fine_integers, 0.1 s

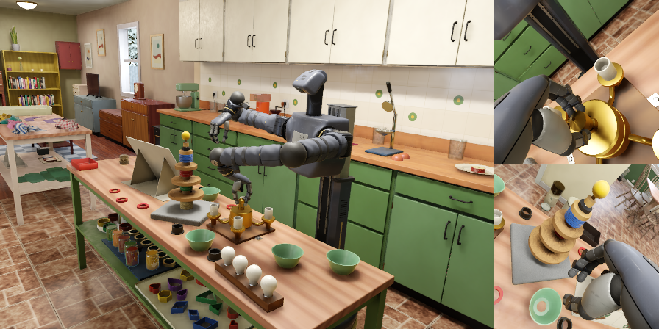R 430 -210 320, 0 0 -100, 98 21 0, 25, tips 15 27 125, 24 66 125, 6 67 125, -10 41 66, -22 39 59. L 452 110 129, 0 -1 -100, 98 17 0, 23, tips 16 -27 124, 24 -66 125, 6 -65 125, -10 -43 56, -22 -41 51. Base. Camera 1037 1418 663, -41 -88 -26, -91 41 3
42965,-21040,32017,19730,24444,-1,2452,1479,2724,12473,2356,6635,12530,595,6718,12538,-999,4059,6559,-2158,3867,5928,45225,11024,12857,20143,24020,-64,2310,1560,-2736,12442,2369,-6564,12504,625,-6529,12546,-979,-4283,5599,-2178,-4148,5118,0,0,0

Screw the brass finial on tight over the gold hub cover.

42893,-21044,32070,19725,24445,15,2439,1495,2745,12475,2354,6644,12529,591,6725,12538,-1002,4051,6534,-2131,3871,5936,45127,11108,12831,25060,18884,37,813,1537,-3928,12133,2315,-6034,12406,620,-5904,12327,-992,-4222,5623,-2138,-4141,5134,-2,-1,0
